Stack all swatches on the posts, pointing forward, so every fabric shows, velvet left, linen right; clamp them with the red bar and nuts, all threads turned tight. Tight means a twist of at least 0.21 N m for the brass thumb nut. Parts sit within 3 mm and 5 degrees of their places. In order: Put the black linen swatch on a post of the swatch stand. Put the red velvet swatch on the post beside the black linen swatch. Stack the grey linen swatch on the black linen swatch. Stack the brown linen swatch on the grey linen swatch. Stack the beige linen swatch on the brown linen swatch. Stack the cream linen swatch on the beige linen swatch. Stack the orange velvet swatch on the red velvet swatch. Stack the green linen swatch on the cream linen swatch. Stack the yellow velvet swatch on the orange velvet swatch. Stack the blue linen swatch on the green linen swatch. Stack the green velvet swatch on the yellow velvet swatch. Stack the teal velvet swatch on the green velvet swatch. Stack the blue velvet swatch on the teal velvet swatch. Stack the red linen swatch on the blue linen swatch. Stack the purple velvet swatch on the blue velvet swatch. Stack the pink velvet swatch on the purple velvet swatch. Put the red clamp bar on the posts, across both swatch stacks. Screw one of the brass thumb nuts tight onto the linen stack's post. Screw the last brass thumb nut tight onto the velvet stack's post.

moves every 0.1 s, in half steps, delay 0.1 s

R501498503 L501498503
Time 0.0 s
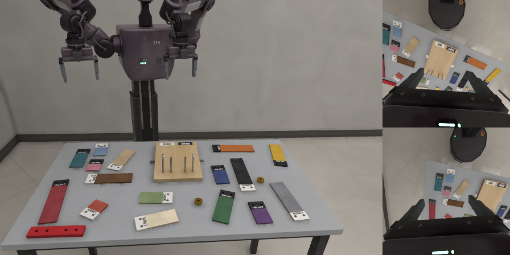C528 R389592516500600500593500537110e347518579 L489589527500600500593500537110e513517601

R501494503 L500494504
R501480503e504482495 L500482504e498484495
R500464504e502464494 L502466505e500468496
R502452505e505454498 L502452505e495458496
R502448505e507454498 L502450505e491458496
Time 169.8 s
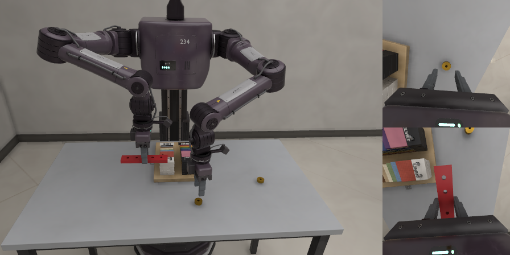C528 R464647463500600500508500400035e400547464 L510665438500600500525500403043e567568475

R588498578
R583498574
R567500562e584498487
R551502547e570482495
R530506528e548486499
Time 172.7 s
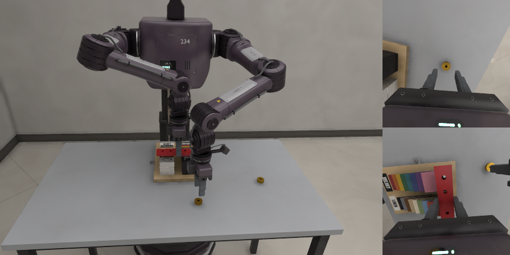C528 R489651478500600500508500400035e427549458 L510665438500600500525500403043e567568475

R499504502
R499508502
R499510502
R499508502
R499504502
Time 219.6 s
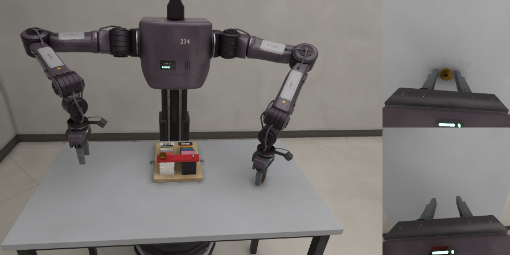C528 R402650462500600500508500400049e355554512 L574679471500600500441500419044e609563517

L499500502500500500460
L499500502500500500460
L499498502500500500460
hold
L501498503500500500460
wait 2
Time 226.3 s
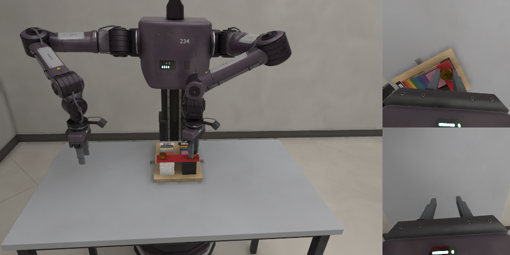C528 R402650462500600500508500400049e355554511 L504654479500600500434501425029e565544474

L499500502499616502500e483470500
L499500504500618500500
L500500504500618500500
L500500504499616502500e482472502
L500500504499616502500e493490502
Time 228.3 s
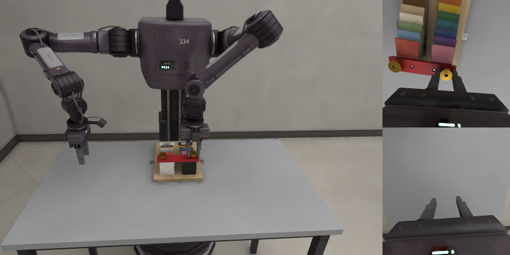C528 R402650462500600500508500400049e355554512 L504655479500600500599500515029e556531475

L503500503500500500511
hold
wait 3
L502498501500500500500
L502498501500474500500
L499500502500428500500
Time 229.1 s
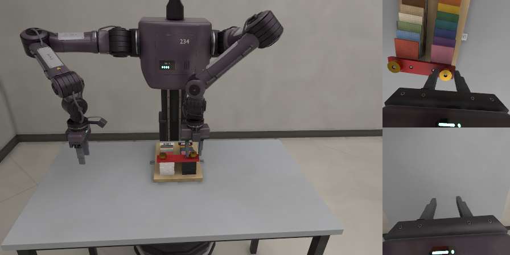C528 R402650462500600500508500400049e355554512 L505655479500600500598500518040e557532474

L499500502500394500500
L501498503500384500500
L501498503500384500500
L501500503498384499500
L501500503498384499500
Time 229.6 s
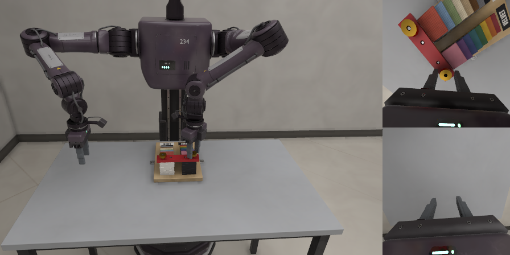C528 R402650462500600500508500400049e355554512 L504655479500600501539499592040e563541474

L499500502500384500500
L499500502500384500500e517526500
L501498503500384500500
L501498503500384500500
L501500503500384500500e512526502
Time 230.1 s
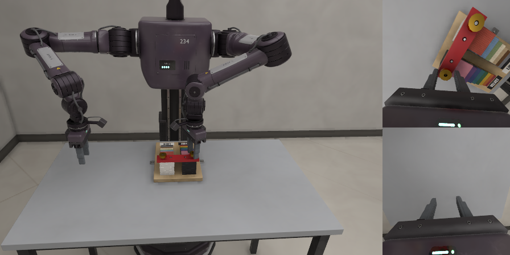C528 R402650462500600500508500400049e355554512 L504654479500600501435500576040e568549474

L502500501498384499500
L502500501498384499500
L501500503500384500500e507524503
L501498503500384500500
L502498501500384500500
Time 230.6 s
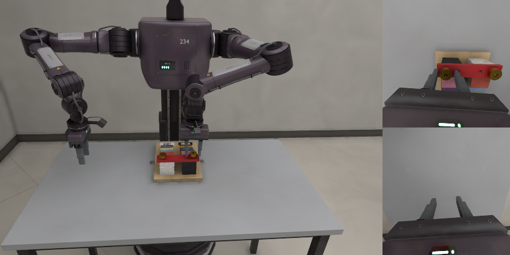C528 R402650462500600500508500400049e355554512 L504655479500600500403500477040e571555475

L502500501500384500500e507520503
L502500501500384500500e498500499
L503500503500384500500e496494499
L501498503500384500500
L501498503500384500500e498502499
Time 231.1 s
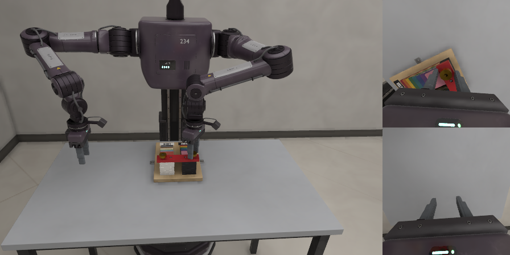C528 R402650462500600500508500400049e355555512 L504655479500600500477500403040e572558476

L503500503500384500500e496494499
L503500503500384500500
L501500503500384500500e499498497
L501500503500384500500e497494497
L502498501500410500500
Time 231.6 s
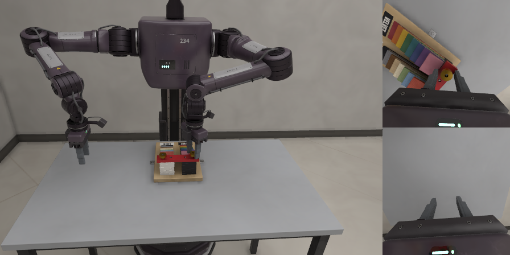C528 R402650462500600500508500400049e355554512 L504655479500600500576500435040e571557475

L501498503500458500500
L501498503500490500500
hold
hold
L501500503500500500460
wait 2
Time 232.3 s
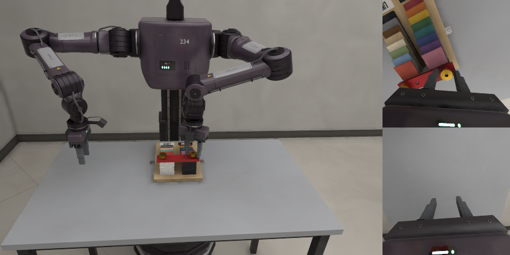C528 R402650462500600500508500400049e355554512 L504655479500600500592500461040e572558476

hold
hold
hold
L501498503499526502500
L501498503499574502500
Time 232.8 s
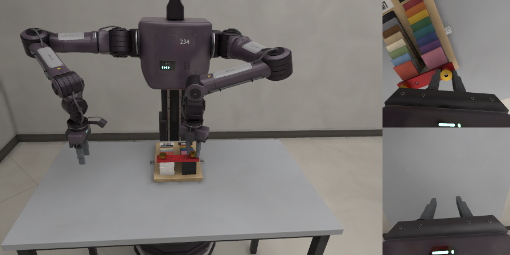C528 R402650462500600500508500400049e355554512 L504655479501600500591500458028e572558476

L501498503500606500500e489476494
L501500503500616500500
L501500503500618500500
L501500503500618500500e489472496
Re499506497 L501500503500616500500
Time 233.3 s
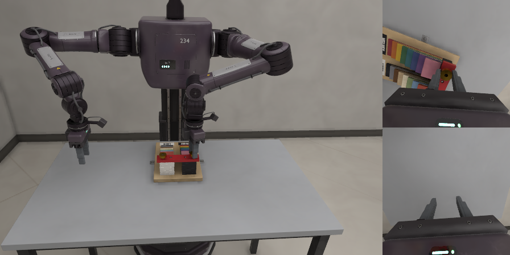C528 R402650462500600500508500400049e355553511 L504655479500600500513500401028e569551475

L501500503500616500500
L501500503500616500500e488472498
L501498503500618500500
L501498503500618500500
L501498503500616500500e479472499
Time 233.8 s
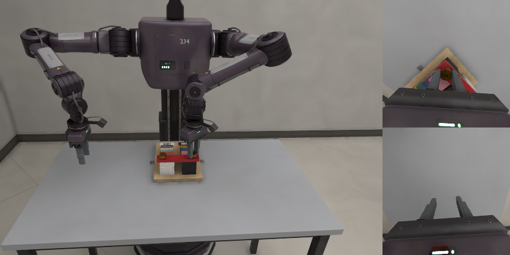C528 R402650462500600500508500400049e355554512 L504655479500600500417500444028e566544474

L501498503500616500500
L501500503500618500500
L501500503500618500500e477470500
L501500503500616500500
L501500503500616500500e494492500
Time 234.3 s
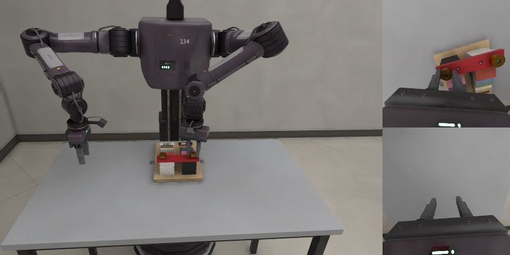C528 R402650462500600500508500400049e355554512 L504655479500600500413500549028e560536474

L501500503500616500500
L501500503500616500500e498502499
L501500503500618500500
L501500503500618500500e501506498
L501500503500616500500
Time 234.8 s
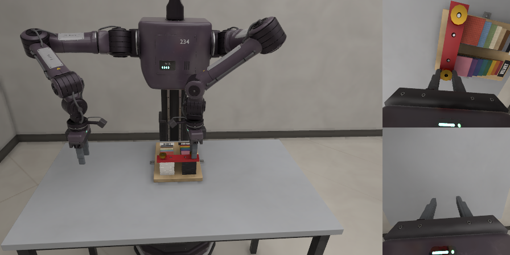C528 R402650462500600500508500400049e355555512 L504655479500600500505500600028e559536474

L501500503500616500500e503506499
L501500503500616500500
L501500503500616500500
L501500503500618500500
L501498503500592500500
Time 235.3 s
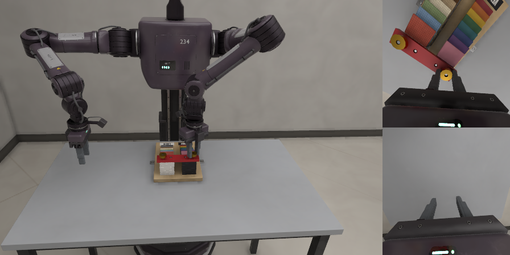C528 R402650462500600500508500400049e355555512 L504655479500600500591500541028e556532474

L501498503500544500500
hold
hold
L501498503500500500513
hold
hold
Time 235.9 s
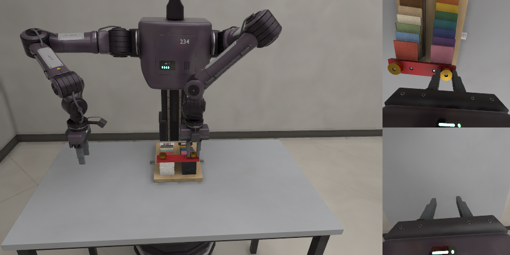C528 R402650462500600500508500400049e355555512 L504655479500600500599500511027e555531474

hold
hold
hold
L504500501500490500500
L501500503500450500500
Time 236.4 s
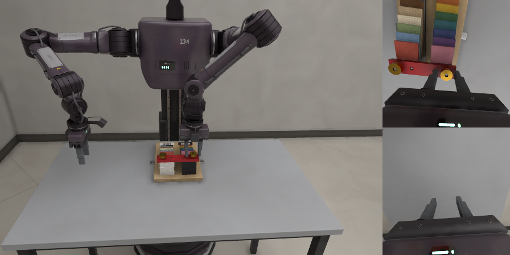C528 R402650462500600500508500400049e355555512 L504655479500600500599500514040e555531474

L501500503500408500500
L501500503500388500500
L502500501500384500500
L502498501500384500500
L501498503498382499500
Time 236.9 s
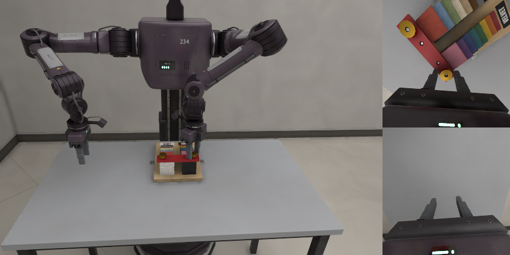C528 R402650462500600500508500400049e355555512 L504655479500600501542499591041e562539474

L501500503498384499500
L501500503500384500500e519526501
L503500503500384500500
L501498503498384499500
L501500503498384499500
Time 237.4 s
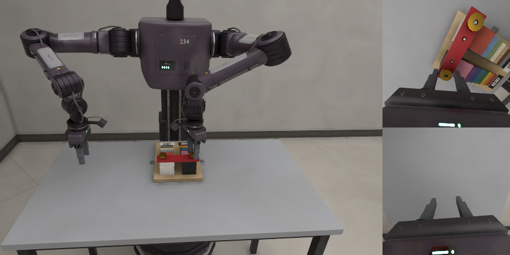C528 R402650462500600500508500400049e355555512 L504655479500600500438500578041e567547474

L501500503500382500500e510524502
L503500503500384500500
L502498501500384500500
L501500503500382500500
L501500503498382499500e508524501
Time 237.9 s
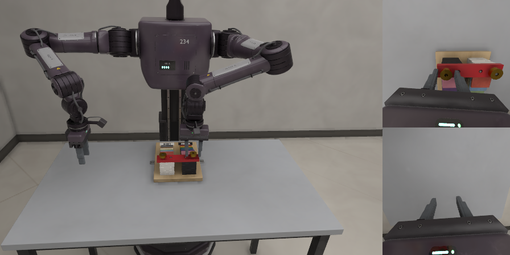C528 R402650462500600500508500400049e355555512 L504655479500600501402500479041e571555475

L501498503498384499500
L501498503500384500500e507518503
L501500503500384500500e501500498
L502500501500384500500e494492498
L501498503500384500500
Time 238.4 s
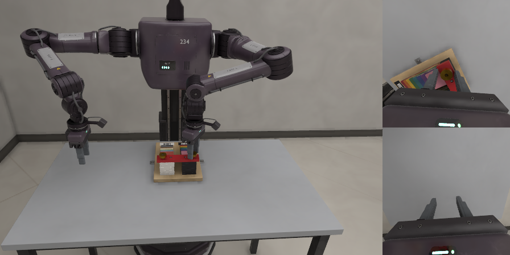C528 R402650462500600500508500400049e355555512 L504655479500600500475500403041e572557476

L503500503500384500500e500502500
L503500503500384500500e496496499
L502498501500384500500e498498499
L501498503500382500500e501498498
L501500503500390500500
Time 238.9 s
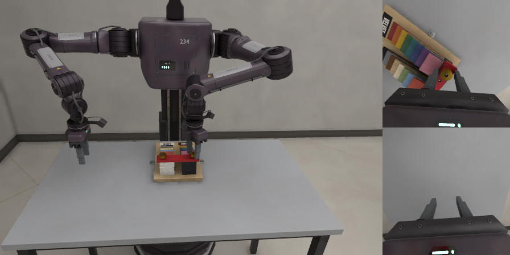C528 R402650462500600500508500400049e355554512 L504655479500600500576500435041e572557476

L501500503500432500500e500506500
hold
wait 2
L501498503500500500460
hold
hold
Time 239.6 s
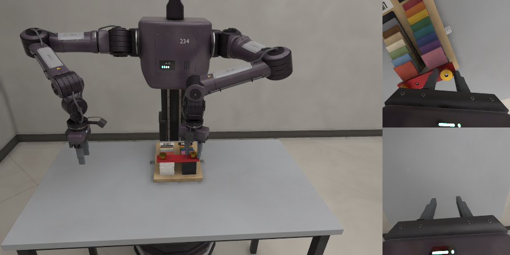C528 R402650462500600500508500400049e355554512 L504655479500600500592500460040e572558476

hold
L503500503
hold
L501500503500508500500
L501500503500550500500
